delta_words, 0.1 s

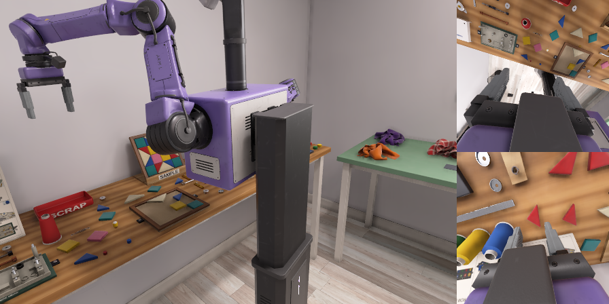R -7 501 1452, 0 100 0, -78 0 -63, 48. L -518 127 797, 0 100 0, 61 0 79, 94. Base. Camera 577, -2 33 94, 100 5 0

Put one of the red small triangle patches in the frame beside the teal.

R down 2 tipaway 0 L right 0
